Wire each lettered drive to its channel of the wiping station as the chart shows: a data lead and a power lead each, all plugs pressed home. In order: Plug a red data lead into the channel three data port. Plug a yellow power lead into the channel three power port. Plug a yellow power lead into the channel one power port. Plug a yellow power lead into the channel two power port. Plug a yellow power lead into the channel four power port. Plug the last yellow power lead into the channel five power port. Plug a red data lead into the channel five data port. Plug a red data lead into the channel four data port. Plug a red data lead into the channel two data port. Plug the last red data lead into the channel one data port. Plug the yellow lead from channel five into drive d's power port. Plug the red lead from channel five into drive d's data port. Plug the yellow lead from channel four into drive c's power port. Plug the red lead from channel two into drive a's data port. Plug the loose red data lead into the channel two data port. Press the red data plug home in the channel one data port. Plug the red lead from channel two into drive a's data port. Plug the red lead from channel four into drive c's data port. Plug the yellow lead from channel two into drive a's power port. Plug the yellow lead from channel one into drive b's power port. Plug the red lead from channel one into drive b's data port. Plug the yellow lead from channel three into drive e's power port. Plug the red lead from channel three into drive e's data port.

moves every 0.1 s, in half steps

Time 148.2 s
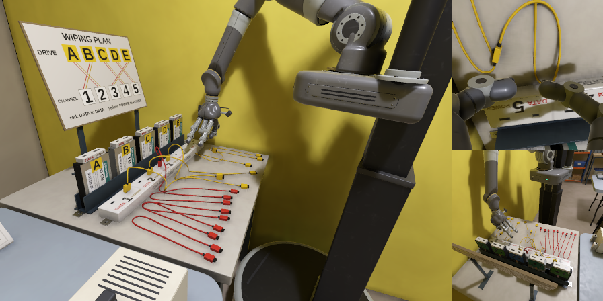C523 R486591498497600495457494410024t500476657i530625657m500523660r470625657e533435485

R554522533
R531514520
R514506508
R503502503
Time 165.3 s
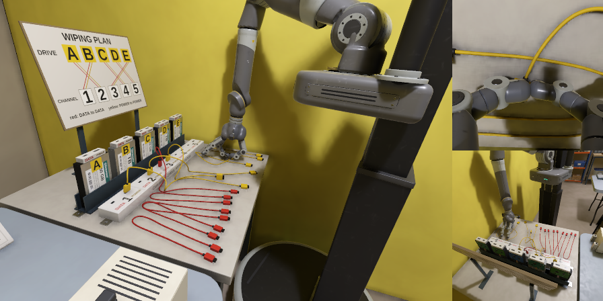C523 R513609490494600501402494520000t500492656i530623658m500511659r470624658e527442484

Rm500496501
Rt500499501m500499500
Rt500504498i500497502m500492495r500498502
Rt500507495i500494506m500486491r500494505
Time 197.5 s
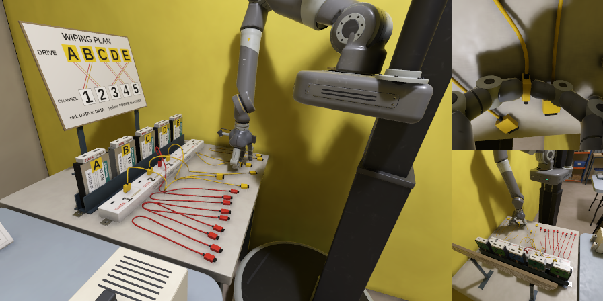C523 R522609471503600507535493593005t500484658i530595676m500511660r470595676e530444487

Rt500498500m500502500
R501502502t500496500m500503500
Rt500495500m500504500
Rt500491500i500512494m500510500r500511495
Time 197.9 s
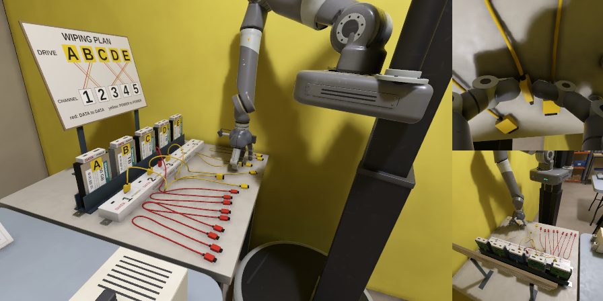C523 R522609471503600507535493593013t500479658i530595676m500516660r470595676e530444487

Rt500493500i500516491m500508500r500514493
Rt500497500i500528481r500526483
Ri500518488r500520485
R500498500t500501500i500512491
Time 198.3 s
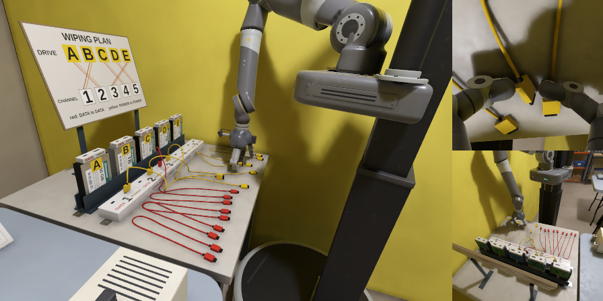C523 R522609471502600506535494593025t500474658i530622660m500522660r470621660e530444487

R500492500r500506495
R500484500i500502498
R500472500
R500464500
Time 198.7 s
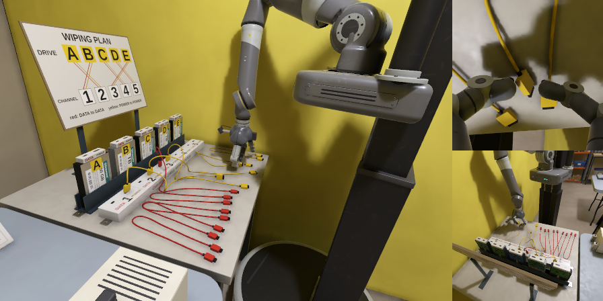C523 R522606471502600506535494593024t500475658i530624658m500523660r470625657e531440486

R499470498
R499480498
R500490500
hold
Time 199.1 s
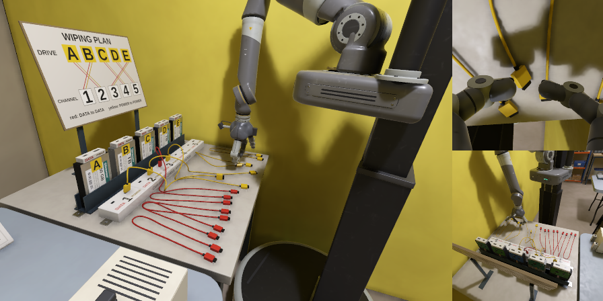C523 R522601471502600506535494593024t500475658i530624657m500523660r470625657e531435482

hold
hold
hold
hold
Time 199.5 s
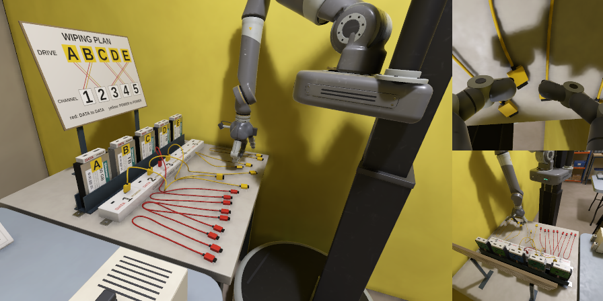C523 R522601471502600506535494593024t500475658i530624657m500523660r470625657e531435482

hold
hold
hold
hold
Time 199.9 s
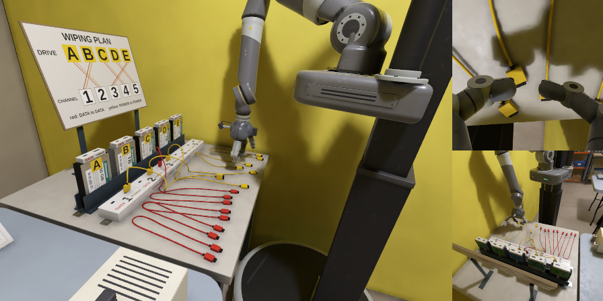C523 R522601471502600506535494593024t500475658i530624657m500523660r470625657e530435482

hold
hold
hold
hold
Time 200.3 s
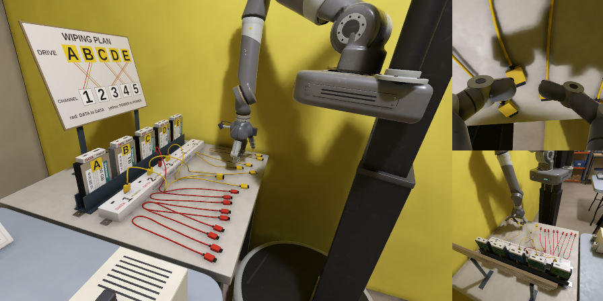C523 R522601471502600506535494593024t500475658i530624657m500523660r470625657e530435482

hold
hold
R499498498500492500500t500498500m500503500
R499494496500482500500t500497500
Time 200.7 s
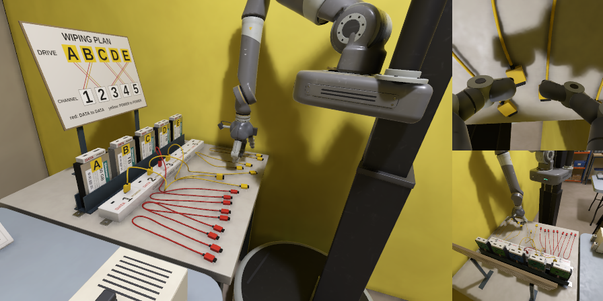C523 R522600471502600506531494595026t500474658i530624657m500524660r470625657e530434482

R495488491500470500500
R493484488500458500500e495482483
R492482486500454500500
R493482488500454500500
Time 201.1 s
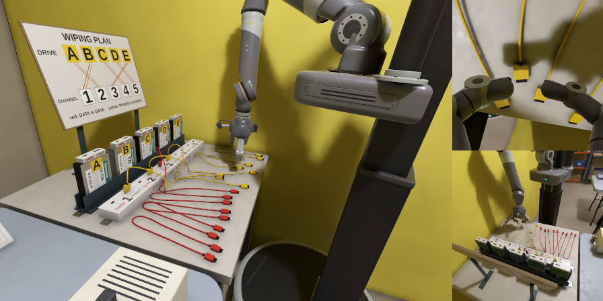C523 R521597468500600506499494600030t500472658i530624657m500525660r470625657e529431478

R494486490500466500500
R496492495500480500500
R499498498500490500500
hold
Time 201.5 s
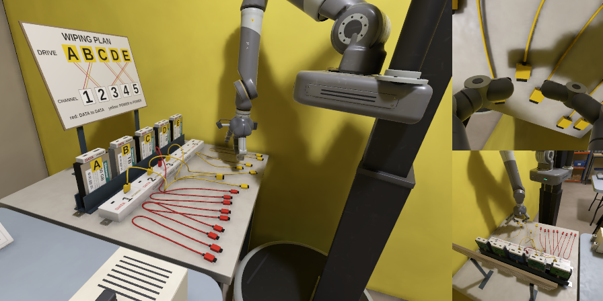C523 R520595467499600506485494599030t500472658i530624657m500525660r470625657e528429475

hold
hold
R500508500500502500500
R500518500500504500500
R500534500500508500500
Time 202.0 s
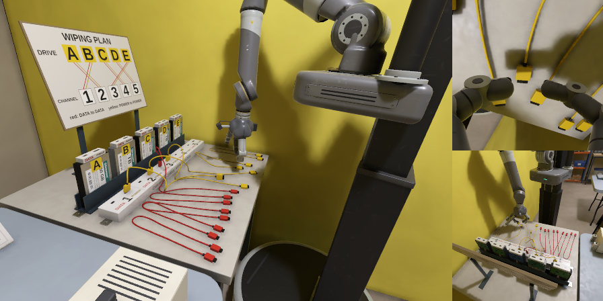C523 R520597467499600506486494599030t500472658i530624657m500525660r470625657e528431477

R501546502500510500500
R502550499500510500500
R502544499500508500500
R502530499
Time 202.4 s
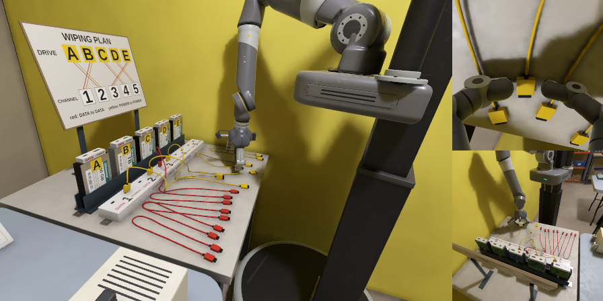C523 R520608467500600506493494600030t500472658i530624657m500525660r470625657e526442482

R500516500
hold
hold
hold
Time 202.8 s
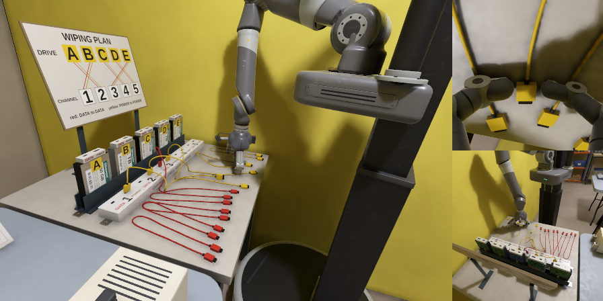C523 R520610467500600506494494600030t500472658i530624657m500525660r470625657e526445484

hold
Rt500507500m500495500
hold
Rm500495500
Rt500503500m500495500
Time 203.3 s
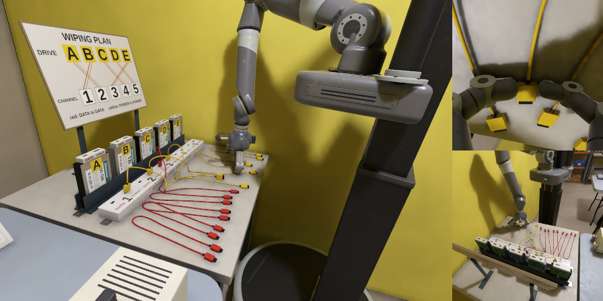C523 R520610467500600506494494600020t500478658i530624657m500521660r470625657e526444484

Rt500502500m500495500
Rt500499499i500499501m500496498r500499501
Rt500500498i500496504m500496497r500496504
Rt500503498i500494505m500494497r500495504
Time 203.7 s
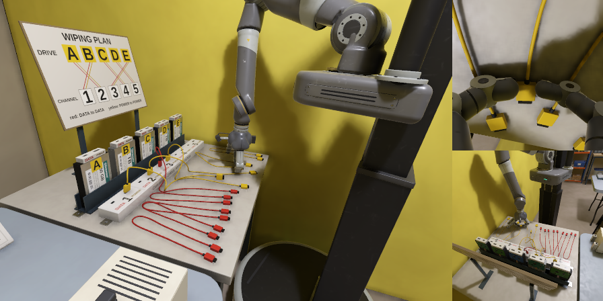C523 R520610467500600506494494600017t500478658i530624658m500518659r470624658e526444484

R500496500i500495504
R500484500r500497502
R500464500t500504499i500496503m500494498r500495504
R502446499t500505498i500495504m500493497r500494505
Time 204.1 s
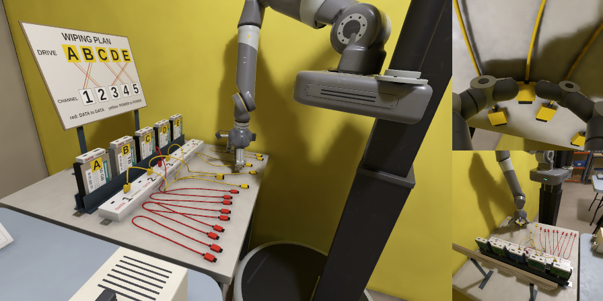C523 R520606467500600506494494600017t500478658i530618663m500518660r470618662e526440482

R500444500i500494504m500492497r500494505
R500458500e509456479
R500478500t500506497i500496503m500490495r500498501e507476491
R500492500t500507497i500496502m500489495e500492494
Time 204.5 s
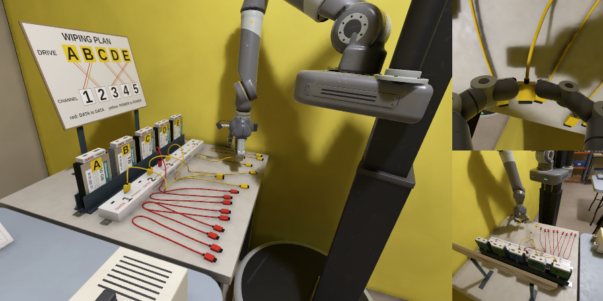C523 R520596467500600506494494600016t500478658i530612667m500518660r470612667e529430477

Ri500496503r500499501e499498496
Rt500508496i500496502m500488494r500496503
Rt500509496i500497502m500487493r500496503
Ri500497502m500486493r500499500e493498492
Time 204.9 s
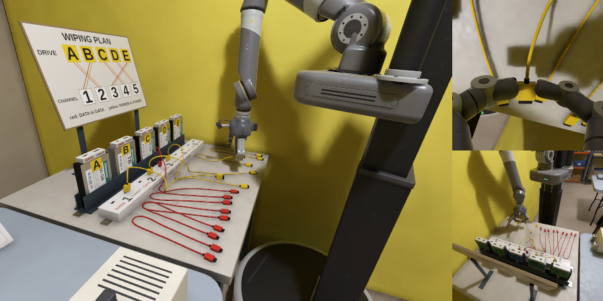C523 R520596467500600506494494600016t500478658i530607670m500518661r470609669e528430477

Rt500510495i500497502m500485492r500499500e483496479
Ri500496502m500484492r500498501e478496472
Rt500511494i500496502m500483491r500495503e478496472
Ri500496502r500494503e479498474
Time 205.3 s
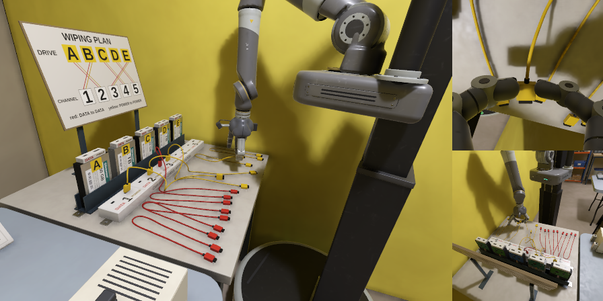C523 R520596467500600506494494600016t500479658i530603672m500518661r470607670e524429472

Rm500482490r500495503e482498475
Rt500512493i500497502m500481489r500495503e484498476
Ri500497502r500495503e485498478
Rt500513493i500496502m500480489r500496502e486500482
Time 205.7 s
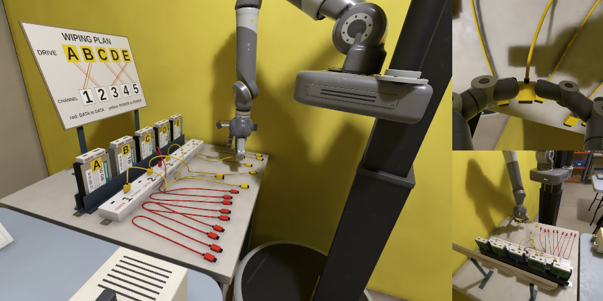C523 R520596467500600506494494600016t500479658i530599674m500518661r470600674e521428467

hold
Ri500497501r500498501
hold
Rm500480488r500498501
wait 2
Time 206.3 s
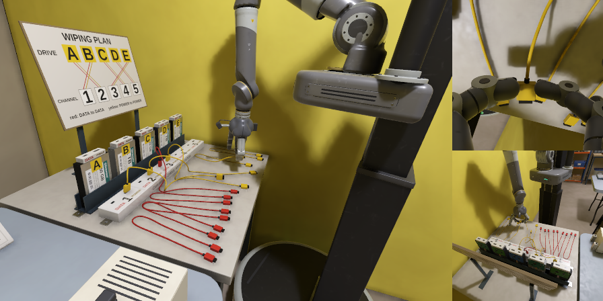C523 R520596467500600506494494600016t500479658i530595676m500518661r470596676e520428465

R493496503500490500500
R483492507501476502500
R468486510501458502500
R456480515501442502500
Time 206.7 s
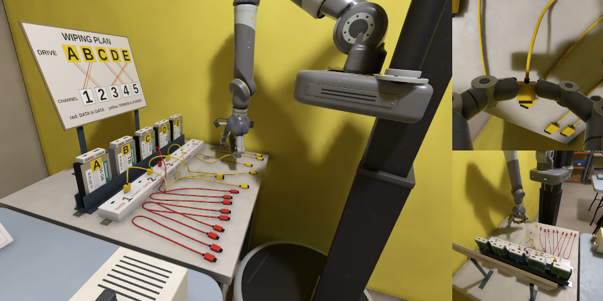C523 R515594469497600506469493595016t500479658i530595676m500518661r470596676e520427464

R450476515501434502500
R447476518501430502500
R445476519501428502500
R445476519499428503500
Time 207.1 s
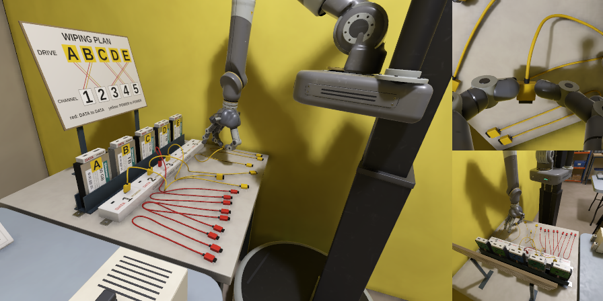C523 R504589472493600505429492570016t500479658i530595676m500518661r470596676e521423461

R447476518499430503500
R448478520499430503500
R445482519499430503500
R445486519497430503500
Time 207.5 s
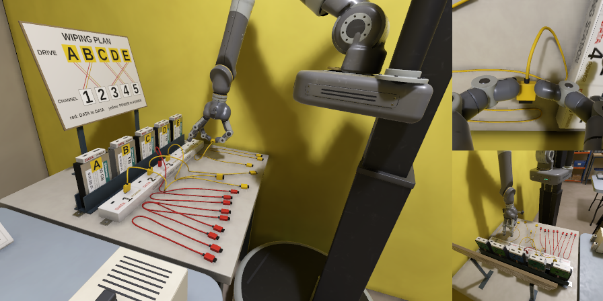C523 R492584476491600499403491522016t500479658i530595676m500518661r470596676e527421467

R447492518497428503500
R448496520497430503500e530532561
R443500520497430503500
R444504522497430503500
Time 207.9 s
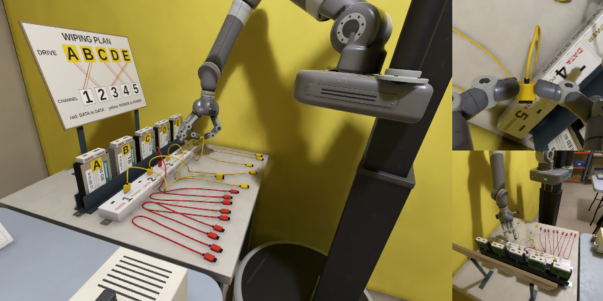C523 R478583481492599491409489460016t500479658i530595676m500518661r470596676e533428479

R445506519496430501500
R445506517496430501500
R445506517498428501500
R446508517498430501500
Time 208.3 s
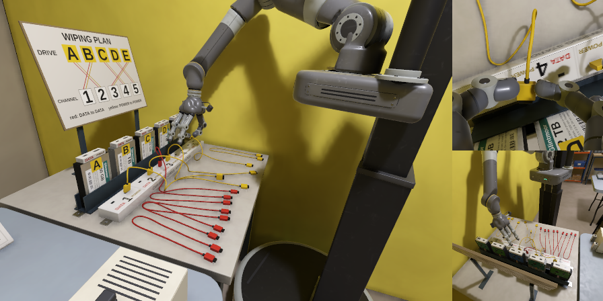C523 R466585485498599486444488418016t500479658i530595676m500518661r470596676e533440488

R450508515496432500500
R464512512493436494500
R502522499490452480500
R542532486487468466500
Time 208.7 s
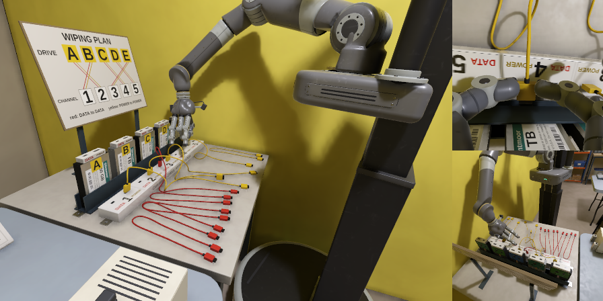C523 R462588487512598482479485403016t500479658i530595676m500518661r470596676e527454488

R564538477484478459500
R569542478486484458500
R547550484491490471500
R519552493497496486500
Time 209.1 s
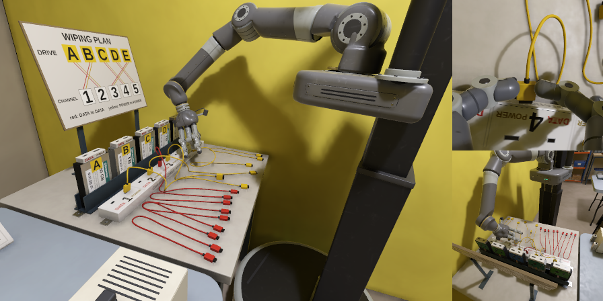C523 R476598482541588475487479403016t500479658i530595676m500518661r470596676e519469484

R496530501502502499500
R483504505507506508500
R481488507510510515500
R481484507511512522500
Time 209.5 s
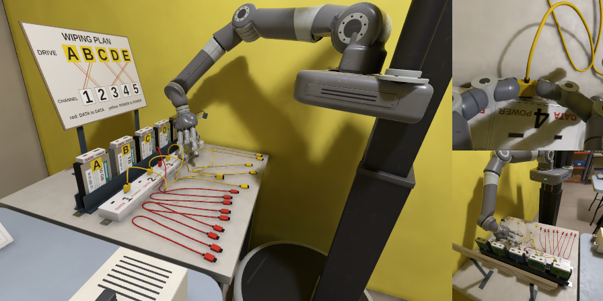C523 R472600483533592478483483403016t500479659i530595676m500518661r470596676e519469484

R480484508512514525500
R483484505514514525500
R486482503513512523500
R486482503512510521500
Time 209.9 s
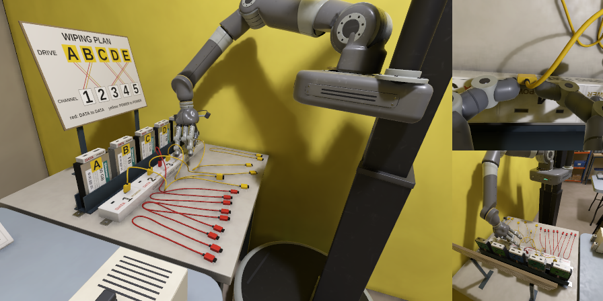C523 R468596484515598485476489404016t500479659i530595676m500518661r470596676e524457487

R485480506509506512500
R481478505506504504500
R463482510509504501500
R452490514512504498500
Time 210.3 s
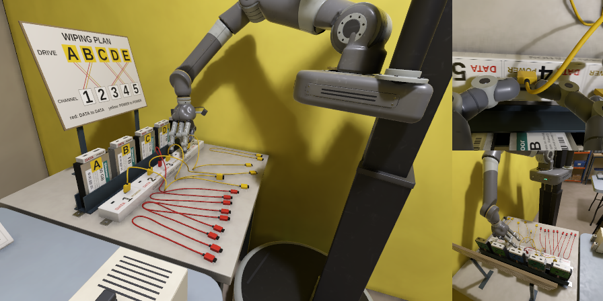C523 R462592487511599492473495404016t500479659i530595676m500518661r470596676e523452485

R459494512512502498500
R472496506508502499500
R489498504
hold
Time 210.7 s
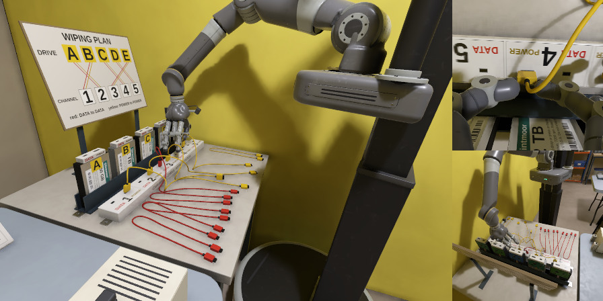C523 R457592488512599496471500404016t500479659i530595676m500518661r470596676e519454480

hold
hold
R499504498503500507500e513494510
R501510497506500515500e515486511
R501508497
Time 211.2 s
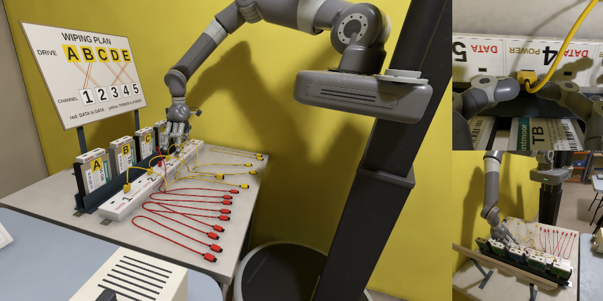C523 R456593488508600498471500404016t500479659i530595676m500518661r470596676e520453482

R497506499
hold
hold
hold
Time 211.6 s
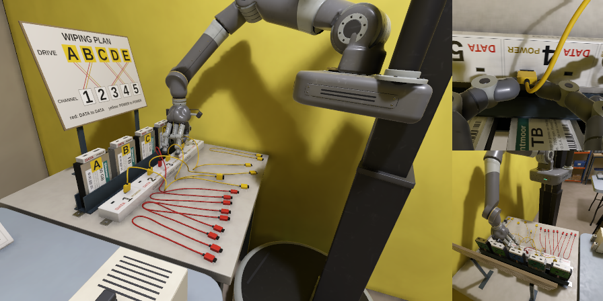C523 R456594488505600499472500404016t500479659i530595676m500518661r470596676e520453482

hold
R500502500
R497504499
R497504499
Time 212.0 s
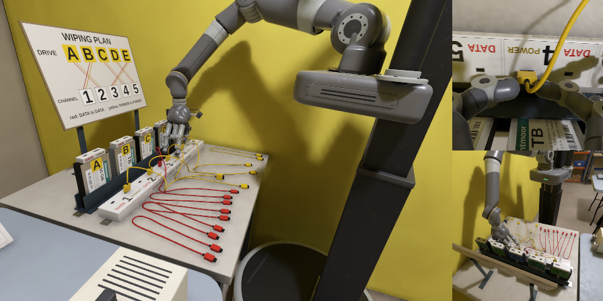C523 R456594488505600499472500404016t500479659i530595676m500518661r470596676e520453482

R498504501
R498506501
R498506501
R500510500
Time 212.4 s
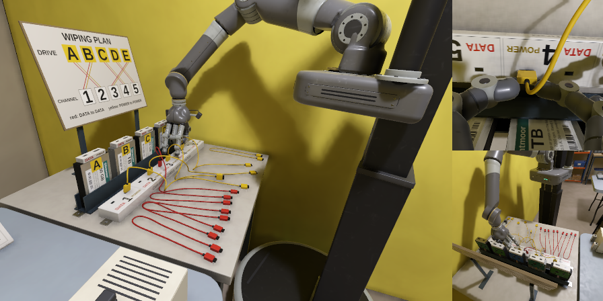C523 R456595488505600499471500404016t500479659i530595676m500518661r470596676e520454481

R502512499
R503514497
R503518497
R503520497498500501500
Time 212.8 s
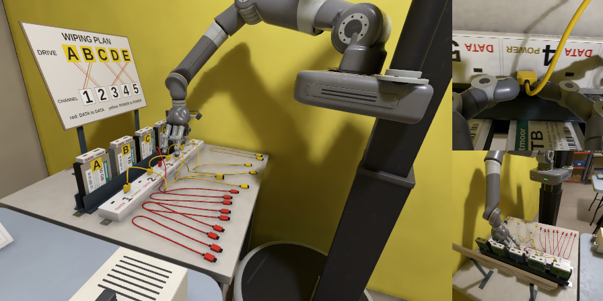C523 R456596488505600499471500404016t500479658i530595676m500518661r470596676e519455481

R504520499
R506520498
hold
Ri500499500m500481490r500499500
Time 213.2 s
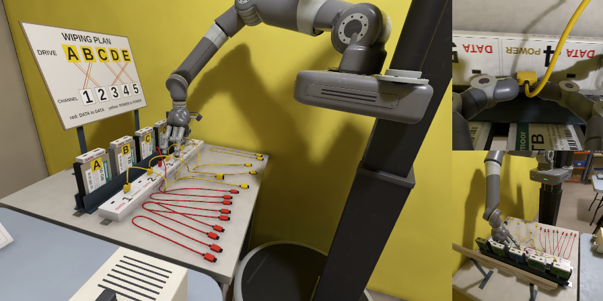C523 R456597488504600499472500404016t500478658i530595676m500518660r470596676e520456482

hold
R503510497
R503506497
R501500497t500510495m500485493
Rt500503498m500495498
R501500497t500499500m500501500
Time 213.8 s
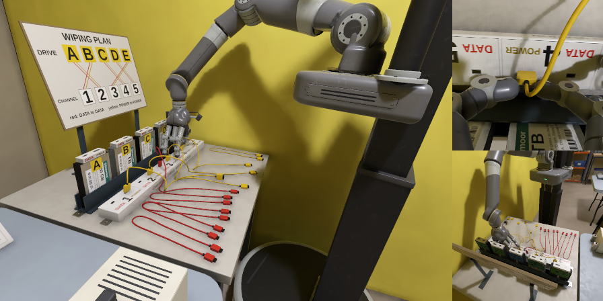C523 R456597488505600498471500404016t500478658i530594676m500517660r470595676e520456482

Rt500498500m500502500
Rt500496500m500504500
R500500500m500504500
Ri500502499m500503500r500502499
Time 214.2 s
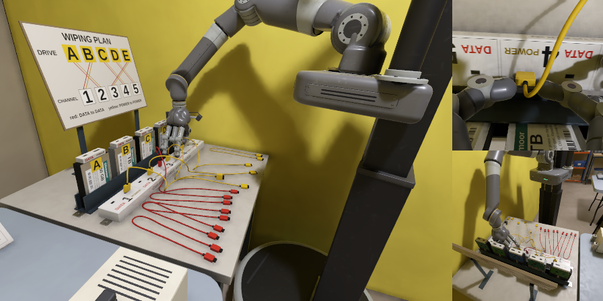C523 R456597487505600498471500404023t500475658i530594676m500521660r470595676e520456482

Rt500500499i500514493r500515492
Ri500517491r500517491
Rt500501500i500520488r500516490
Ri500517488r500515489
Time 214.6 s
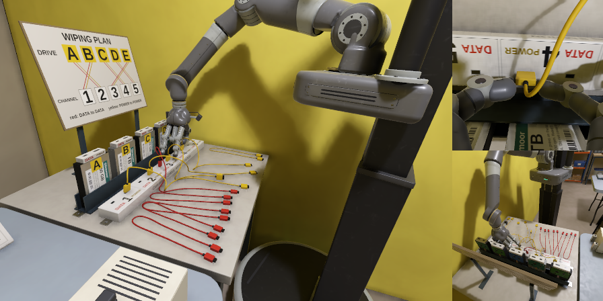C523 R456597488505600498471500404024t500475658i530611667m500522660r470611668e520456482

Ri500512491r500512490
Ri500508494r500509493
R500498500t500497500m500504500
R500490500r500502498
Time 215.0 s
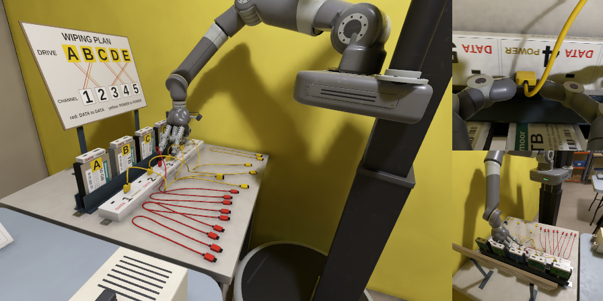C523 R456597488505600498471500404026t500474658i530625657m500524660r470624657e520456482

R500478500m500503500
R502458499
R508444499
R523440499500506500500
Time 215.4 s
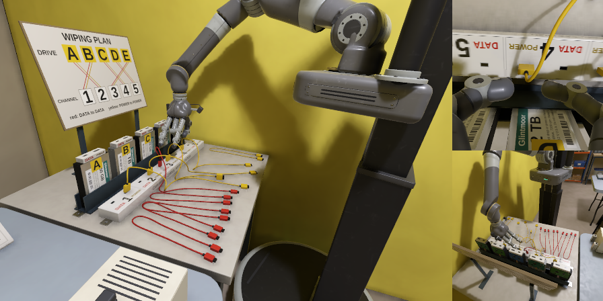C523 R457587487504600498471500404030t500473658i530624658m500526660r470624657e522448482

R543446500500514500500t500496500m500503500
R572472508500528504500t500492501m500508500
R597504518498542507500t500492501
R607518521498550507500t500495500
